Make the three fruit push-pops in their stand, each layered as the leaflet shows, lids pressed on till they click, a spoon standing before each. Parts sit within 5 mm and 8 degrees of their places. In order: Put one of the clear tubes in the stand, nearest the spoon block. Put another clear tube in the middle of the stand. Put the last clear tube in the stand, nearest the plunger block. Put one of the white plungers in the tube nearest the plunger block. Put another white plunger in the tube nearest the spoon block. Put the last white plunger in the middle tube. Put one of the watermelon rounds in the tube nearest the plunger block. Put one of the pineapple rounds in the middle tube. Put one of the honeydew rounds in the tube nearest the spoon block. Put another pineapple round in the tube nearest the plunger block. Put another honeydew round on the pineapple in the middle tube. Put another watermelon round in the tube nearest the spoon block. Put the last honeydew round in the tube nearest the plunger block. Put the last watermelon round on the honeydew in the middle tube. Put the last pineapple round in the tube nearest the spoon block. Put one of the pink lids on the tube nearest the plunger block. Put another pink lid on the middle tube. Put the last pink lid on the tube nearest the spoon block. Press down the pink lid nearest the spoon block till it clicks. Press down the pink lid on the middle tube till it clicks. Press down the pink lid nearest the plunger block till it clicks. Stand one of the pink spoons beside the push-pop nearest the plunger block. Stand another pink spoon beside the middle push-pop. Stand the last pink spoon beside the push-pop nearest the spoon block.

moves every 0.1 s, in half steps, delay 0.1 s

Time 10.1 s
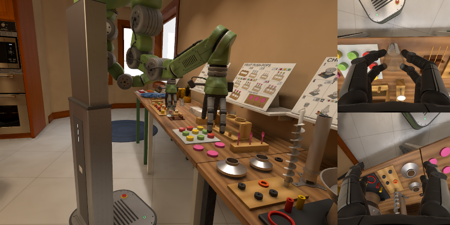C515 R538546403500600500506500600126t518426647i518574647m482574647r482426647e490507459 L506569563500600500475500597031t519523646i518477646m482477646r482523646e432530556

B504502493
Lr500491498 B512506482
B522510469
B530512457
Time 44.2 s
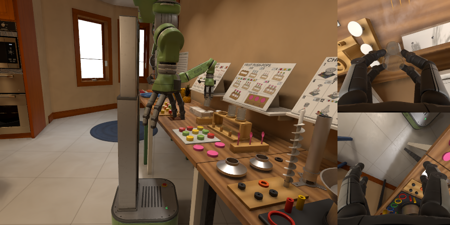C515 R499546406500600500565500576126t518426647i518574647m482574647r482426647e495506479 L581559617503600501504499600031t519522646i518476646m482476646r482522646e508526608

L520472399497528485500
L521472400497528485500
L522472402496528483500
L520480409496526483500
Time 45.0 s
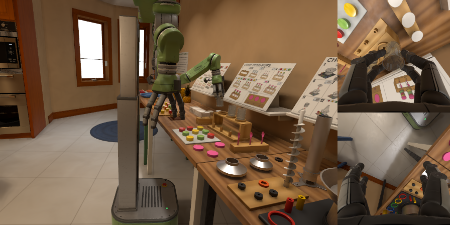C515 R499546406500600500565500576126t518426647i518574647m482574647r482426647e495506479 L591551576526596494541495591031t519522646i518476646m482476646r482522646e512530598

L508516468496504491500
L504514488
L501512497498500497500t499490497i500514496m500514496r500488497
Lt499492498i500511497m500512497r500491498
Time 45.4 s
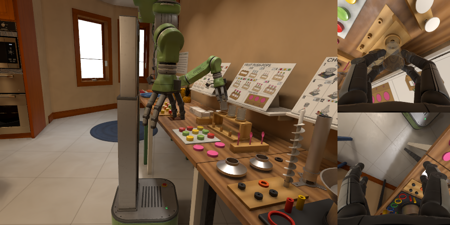C515 R499546406500600500565500576126t518426647i518574647m482574647r482426647e495506479 L594554567532594491543494590030t519522646i518476646m482476646r482522646e510532596

Le487472506
hold
Lr500490497
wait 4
L496500505
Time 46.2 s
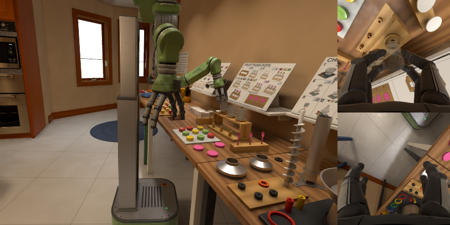C515 R499546406500600500565500576126t518426647i518574647m482574647r482426647e495506479 L594555567533594490543494590031t519523647i518476646m482476646r482523646e510533597

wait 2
Le491470504
hold
L498500501
L498506501
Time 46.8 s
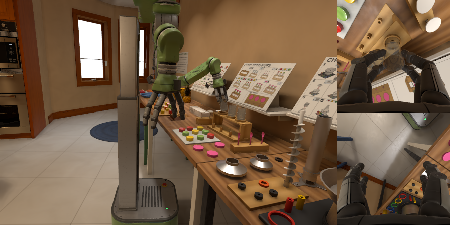C515 R499546406500600500565500576126t518426647i518574647m482574647r482426647e495506479 L594555567533594490543494590031t519523647i518476646m482476646r482523646e509533597

L497514502
L497514502
L497508502
L497504502
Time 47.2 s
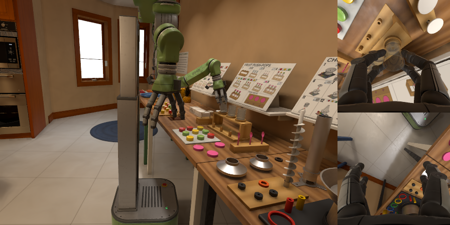C515 R499546406500600500565500576126t518426647i518574647m482574647r482426647e495506479 L594558567533594490543494590031t519523647i518476646m482476646r482523646e508533597

L493500504
L491498504
L494498502501500502500
L503502501505500511500
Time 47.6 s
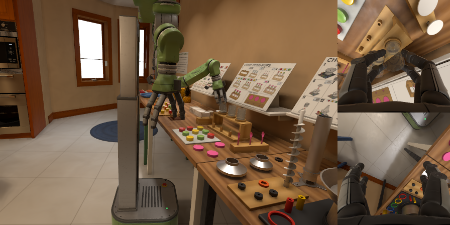C515 R499546406500600500565500576126t518426647i518574647m482574647r482426647e495506479 L593558567533594490543494590031t519523647i518476646m482476646r482523646e507534598

L511502498506500520500
L517502496508500523500
L518502495508500523500
L509502496505500516500
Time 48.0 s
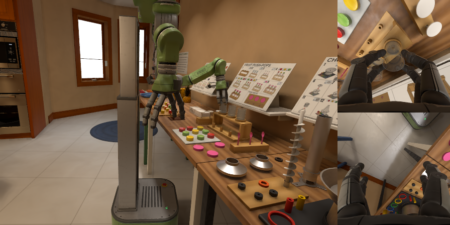C515 R499546406500600500565500576126t518426647i518574647m482574647r482426647e495506479 L595559567519598495544496590031t519523647i518476646m482476646r482523646e516530595

L502500499
hold
hold
hold
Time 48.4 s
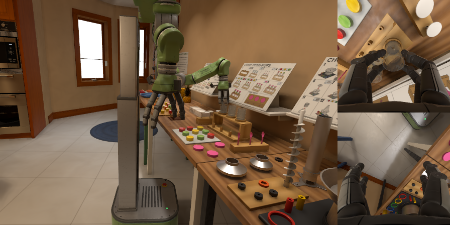C515 R499546406500600500565500576126t518426647i518574647m482574647r482426647e495506479 L596559566514599497544496590031t519523647i518476646m482476646r482523646e520527593

hold
hold
hold
L499504503
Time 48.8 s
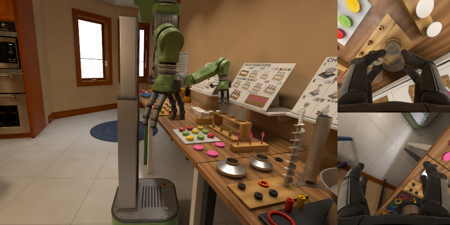C515 R499546406500600500565500576126t518426647i518574647m482574647r482426647e495506479 L596560566514599497544496590031t519523647i518476646m482476646r482523646e520527593

L499508503
L498508501
L498504501t500493498i500508498m500509497r500492498
Lt500498499i500503499m500503499r500497499
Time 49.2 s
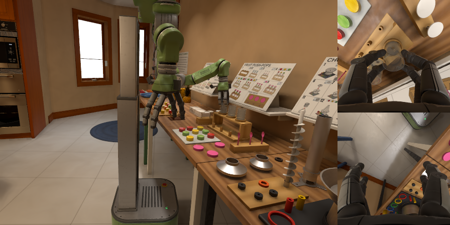C515 R499546406500600500565500576126t518426647i518574647m482574647r482426647e495506479 L596561566514599497544496590031t519523647i518476646m482476646r482523646e520528593

Lt500501500i500499500m500499500r500501500
Lt500501500i500499500m500499500r500501500
Lt500502500i500498500m500498500r500502500
Lt500502500i500498500m500498500r500502500
Lt500507500i500494500m500494500r500506500
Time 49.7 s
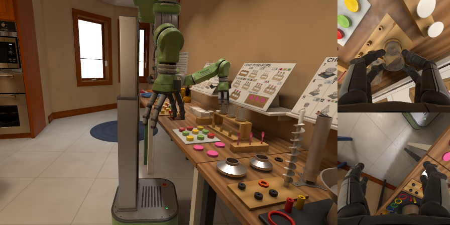C515 R499546406500600500565500576126t518426647i518574647m482574647r482426647e495506479 L596561566514599497544496590035t519525647i518474646m482474647r482525647e520528593

Lt500508500i500492500m500493500r500507500
Li500495500m500495500r500506500
Li500498500m500498500
hold
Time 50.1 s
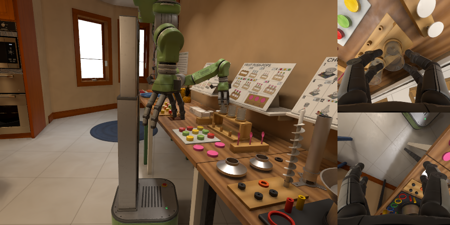C515 R499546406500600500565500576126t518426647i518574647m482574647r482426647e495506479 L596561566514599497544496590050t519533647i518467646m482467647r482531647e520528593

hold
L497476502t500498500i500502500m500502500r500498500
L494452506500498500500t500494499i500508499m500508499r500492499
L485444529499492503500t500498500i500502500m500502500r500498500
L474452555500488507500r500501500
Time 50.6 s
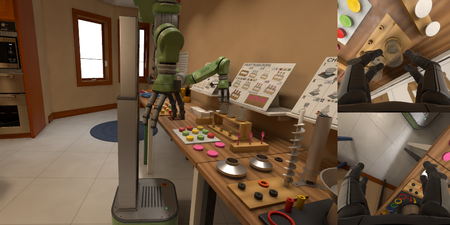C515 R499546406500600500565500576126t518426647i518574647m482574647r482426647e495506479 L596555567514599497543496590043t519530646i518471646m482471646r482528646e521525593

L465480575499482510500
L460514585500478512500
L459542584500478512500m500499500
L463560576502478511500
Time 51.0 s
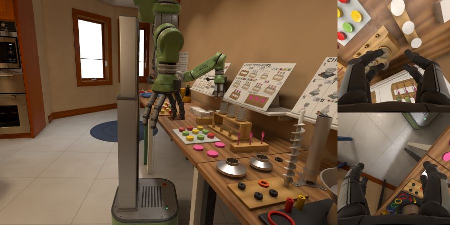C515 R498546406500600500565500576126t518426647i518574647m482574647r482426647e495506479 L589552581509600498532499595045t519531647i518469646m482470647r482531646e516524598

L471570559502480511500
L478568543501484509500
L487554528502490506500
L493536514502494503500
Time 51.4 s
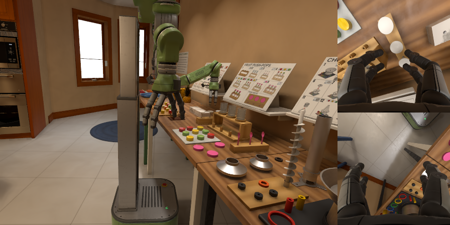C515 R499546406500600500565500576126t518426647i518574647m482574647r482426647e495506479 L583566594502600499518501598046t519531647i518469646m482469647r482531646e510531603

L495522508501496502500
L496514505
hold
hold
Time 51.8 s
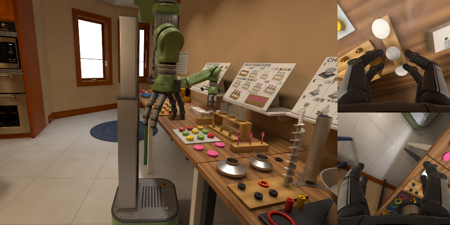C515 R499546406500600500565500576126t518426647i518574647m482574647r482426647e495506479 L582572596500600500515500599046t519531647i518469646m482469647r482531646e509533603

hold
L498522501
L498542501t500498500i500502500m500502500r500498500
L497540502t500496499i500504499m500505499r500496499
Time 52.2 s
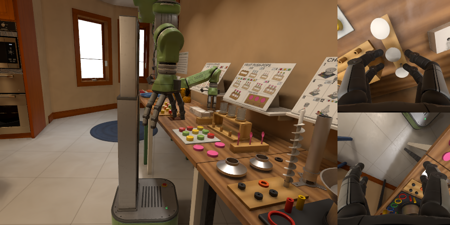C515 R499546406500600500565500576126t518426647i518574647m482574647r482426647e495506479 L582576596500600500515500599046t519531647i518469646m482469647r482531646e509533603

L497526502t500498500i500501500m500502500r500498500
L498512501t500497500i500503500m500504500r500496500
L498504501t500500501i500500501m500499501r500500501
Lt500501500
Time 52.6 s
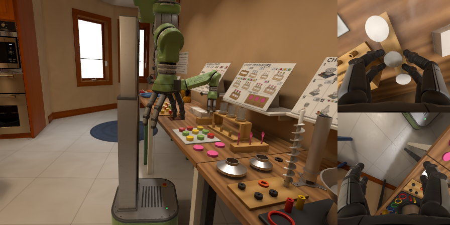C515 R499546406500600500565500576126t518426647i518574647m482574647r482426647e495506479 L582581596500600500515500599039t519527647i518472646m482473646r482527646e507535604

Lt500497500i500502500m500502500r500498500
Lt500494500i500508500m500506500r500492500
Li500510500r500495500
Lt500494500i500505500m500505500r500495500
Lt500495500m500505500r500495500
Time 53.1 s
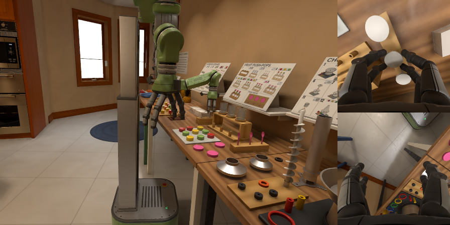C515 R499546406500600500565500576126t518426647i518574647m482574647r482426647e495506479 L582581596500600500515500599029t519523647i518478647m482477647r482523647e507535604

Lt500497499i500505499m500504499r500495499
Lt499494498i500511497m500509497r500491497
L497500502500498500500t499496498i500510497m500508497r500494498
Li500508497m500507498r500494498
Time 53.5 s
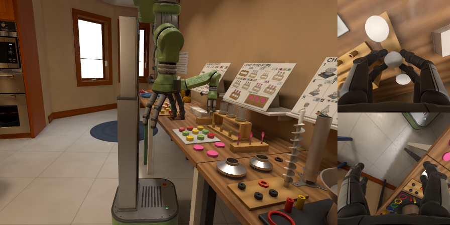C515 R499546406500600500565500576126t518426647i518574647m482574647r482426647e495506479 L582581596500600500515500599025t519521647i518479647m482479647r482521647e507535604

Lm500506498
L499498503t500495498i500506498
hold
hold
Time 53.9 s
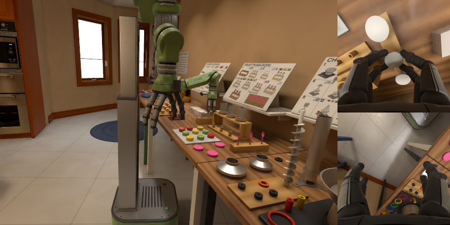C515 R499546406500600500565500576126t518426647i518574647m482574647r482426647e495506479 L582581596500600500514500599025t519521647i518480646m482479646r482521647e507535604

L498480501
L498458501
L498438501
L498426501i500508498m500507498r500492498
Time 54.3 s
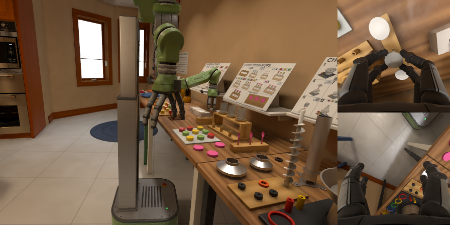C515 R499546406500600500565500576126t518426647i518574647m482574647r482426647e495506479 L582575596500600500514500599025t519521646i518480646m482479646r482521647e508534604

L501420494t500494498i500509497m500508497r500491497
L506416487t500493498i500510497m500509497r500490497
L513408475
L516404466t500495498i500508497m500507498r500492497
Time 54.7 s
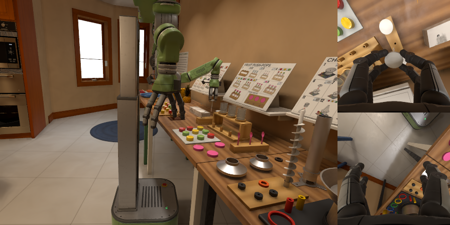C515 R499546406500600500565500576126t518426647i518574647m482574647r482426647e495506479 L583557594500600500514500599024t519520646i518480646m482480646r482521646e511525603

L522404457t500496499i500507498m500505499r500494498
L528408451
L533418441
L536430434
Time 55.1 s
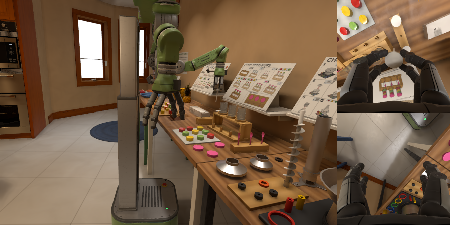C515 R498546406500600500565500576126t518426647i518574647m482574647r482426647e495506479 L589537583500600500514500599025t519521646i518480646m482479646r482521646e517505599

Re500502500 L536458431e543446467
Re500504500 L535484432t499495499i500508498m500507498r500492498e539462468
L525506450t499494498i500509497m500508497r500491497e527488475
L513520472i500510497m500509497r500490497e515506486
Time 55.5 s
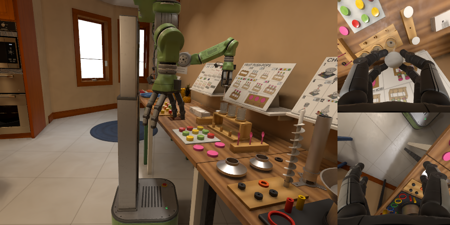C515 R499546406500600500565500576126t518426647i518574647m482574647r482426647e495507479 L597530568499600501514500599025t519520647i518480646m482479646r482521646e527492592

L505520490e504512495
L500514500t500495498i500508498m500507498r500492498e501510497
Lt500496498i500506498m500505498r500494498e498506501
Lt500496499m500505499
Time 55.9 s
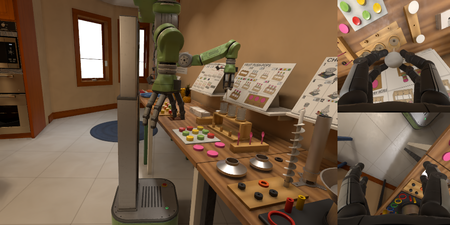C515 R499546406500600500565500576126t518426647i518574647m482574647r482426647e495507479 L598533566500600500514500599025t519521646i518480646m482480646r482521646e529493590

L498500501
Li500507498
hold
hold
